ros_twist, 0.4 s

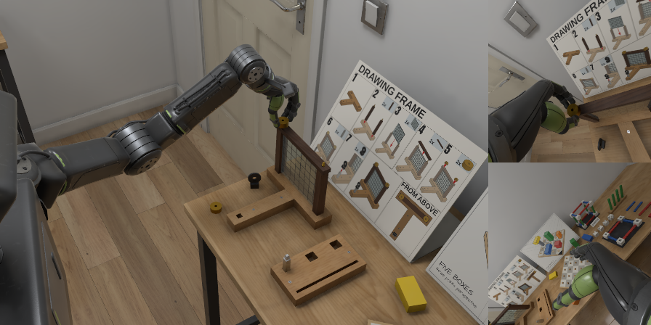R 469 -266 349, 46 81 -37, 78 -57 -26, 96, tips 15 -12 123, 21 106 124, 4 106 125, -13 107 122, -28 104 102. L 635 462 199, -1 0 -100, -90 -43 1, 22, tips 16 -28 124, 24 -67 125, 6 -65 125, -10 -40 61, -21 -40 55. Base. Camera 199 -535 1052, 24 70 -68, 94 -33 -1

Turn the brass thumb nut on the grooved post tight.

right_twist: {linear: {x: 0.001, y: 0.001, z: 0.000}, angular: {x: 0.00, y: 0.00, z: 0.00}}
right_gripper: {position: 0.096}
right_thumb: {thumb_x: 0.000, thumb_y: 0.000, thumb_z: 0.000}
right_index: {index_x: 0.000, index_y: 0.000, index_z: 0.000}
right_middle: {middle_x: 0.000, middle_y: 0.000, middle_z: 0.000}
right_ring: {ring_x: 0.000, ring_y: 0.000, ring_z: 0.000}
right_little: {little_x: 0.000, little_y: 0.000, little_z: 0.000}
left_twist: {linear: {x: 0.002, y: 0.000, z: 0.000}, angular: {x: 0.00, y: -0.01, z: -1.50}}
left_gripper: {position: 0.008}
left_thumb: {thumb_x: 0.000, thumb_y: 0.033, thumb_z: 0.009}
left_index: {index_x: 0.003, index_y: -0.015, index_z: 0.004}
left_middle: {middle_x: 0.002, middle_y: -0.011, middle_z: 0.006}
left_ring: {ring_x: 0.000, ring_y: 0.000, ring_z: 0.001}
left_little: {little_x: -0.001, little_y: 0.000, little_z: 0.001}
cmd_vel: {linear: {x: 0.000, y: 0.000}, angular: {z: 0.000}}
